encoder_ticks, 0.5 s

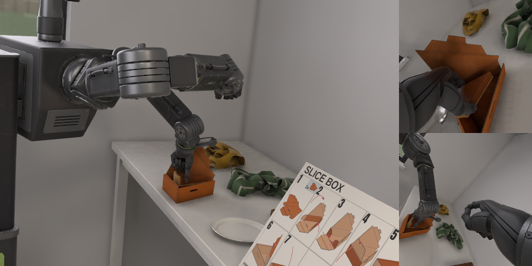R joints 57 115 -53 131 147 -26 -47, 400 -307 1216, 39 32 -87, 67 55 50, 0, tips 28 66 80, 24 92 102, 5 34 53, -8 32 49, -19 32 46. L joints 92 -13 -126 68 84 -81 146, 515 -57 922, 0 -10 -100, -49 -87 9, 23, tips 12 -15 104, 12 -64 105, 5 -38 53, -9 -36 47, -18 -35 42. Torso joints 801. Base. Camera -607 -1319 1469, 66 72 -23, 75 -66 10
2693,3354,1448,3542,3716,1748,1512,0,28,66,80,24,92,102,5,34,53,-8,32,49,-19,32,46,3097,1903,617,2827,3001,1125,3709,23,12,-15,104,12,-64,105,5,-38,53,-9,-36,47,-18,-35,42,801,0,0,2048

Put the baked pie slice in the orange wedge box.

2694,3353,1448,3541,3717,1747,1512,0,27,66,80,24,92,102,5,34,53,-8,32,49,-19,32,46,3021,1897,619,2773,2939,1132,3704,9,13,-24,103,13,-56,104,5,-38,53,-9,-36,46,-18,-35,42,801,0,0,2048
